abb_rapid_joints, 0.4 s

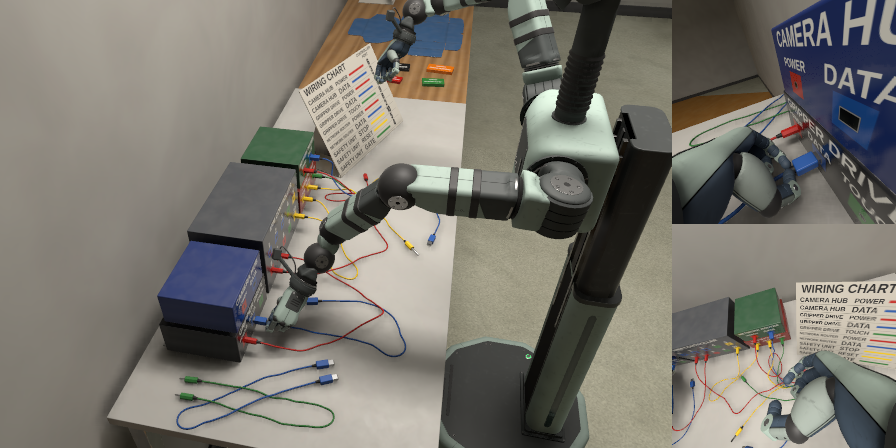R joints 161 25 -27 96 -35 -50 51, 478 -310 1157, -11 84 -53, 65 -34 -68, 15, tips 14 20 91, 14 59 91, 5 36 62, -8 34 56. L joints 96 2 12 64 46 3 89, 640 321 832, 56 -1 -83, 7 -100 6, 0, tips 14 -30 91, 16 -44 92, 5 -38 53, -8 -36 48. Torso joints 762. Base. Camera 286 1123 1867, 18 -74 -65, -98 -22 -1
T_ROB_R: MoveAbsJ [161.2,24.8,-26.7,96.3,-35.3,-50.1,51.2], vmax, fine, tool0;
T_ROB_R: g_MoveTo 14.6;
T_ROB_R: Set_thumb [13.8,20.3,90.7];
T_ROB_R: Set_index [14.0,58.9,91.2];
T_ROB_R: Set_middle [4.7,36.1,62.3];
T_ROB_R: Set_ring [-8.4,33.7,55.6];
T_ROB_L: MoveAbsJ [96.0,2.1,12.1,63.7,46.0,2.8,89.4], vmax, fine, tool0;
T_ROB_L: g_MoveTo 0.0;
T_ROB_L: Set_thumb [13.8,-29.7,90.8];
T_ROB_L: Set_index [15.8,-43.6,92.4];
T_ROB_L: Set_middle [5.5,-37.9,52.9];
T_ROB_L: Set_ring [-8.5,-35.6,47.6];
Set_torso [762.4];
Set_base [0.0,0.0,0.0];

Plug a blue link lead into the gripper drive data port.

T_ROB_R: MoveAbsJ [160.6,25.0,-26.2,95.7,-35.3,-50.2,51.4], vmax, fine, tool0;
T_ROB_R: g_MoveTo 14.9;
T_ROB_R: Set_thumb [13.8,20.4,90.0];
T_ROB_R: Set_index [13.8,58.7,91.1];
T_ROB_R: Set_middle [4.7,36.1,62.4];
T_ROB_R: Set_ring [-8.4,33.6,55.7];
T_ROB_L: MoveAbsJ [93.8,1.1,11.4,57.3,45.5,-0.1,87.3], vmax, fine, tool0;
T_ROB_L: Set_thumb [18.0,-52.6,75.9];
T_ROB_L: Set_index [21.2,-23.4,74.4];
T_ROB_L: Set_middle [5.4,-37.1,53.5];
T_ROB_L: Set_ring [-8.4,-35.9,47.1];
Set_base [0.1,-0.1,0.0];
